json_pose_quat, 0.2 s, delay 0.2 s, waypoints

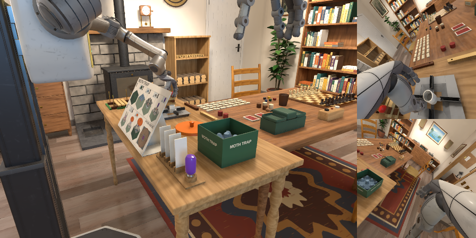R 405 -496 489, 0 0 -100, 100 0 0, 104, tips 9 -10 133, 25 112 135, 7 113 135, -11 113 131. L 623 454 125, 0 0 -100, -87 -50 0, 48, tips 13 -18 134, 26 -83 136, 7 -83 135, -11 -43 71. Base. Camera 53 -857 487, 40 85 -34, 90 -43 -2
{"right": {"position": [0.405, -0.496, 0.489], "rotation": [0.001, -0.707, -0.707, 0.000], "gripper": 0.104, "thumb": [0.009, -0.010, 0.133], "index": [0.025, 0.112, 0.135], "middle": [0.007, 0.113, 0.135], "ring": [-0.011, 0.113, 0.131]}, "left": {"position": [0.623, 0.454, 0.125], "rotation": [0.001, 0.865, -0.502, 0.001], "gripper": 0.048, "thumb": [0.013, -0.018, 0.134], "index": [0.026, -0.083, 0.136], "middle": [0.007, -0.083, 0.135], "ring": [-0.011, -0.043, 0.071]}, "base": [0.000, 0.000, 0.000]}

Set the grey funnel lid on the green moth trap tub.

{"right": {"position": [0.405, -0.497, 0.489]}, "left": {"position": [0.623, 0.455, 0.111], "rotation": [-0.001, 0.865, -0.502, 0.001], "thumb": [0.013, -0.019, 0.135], "middle": [0.007, -0.083, 0.136], "ring": [-0.011, -0.043, 0.070]}}
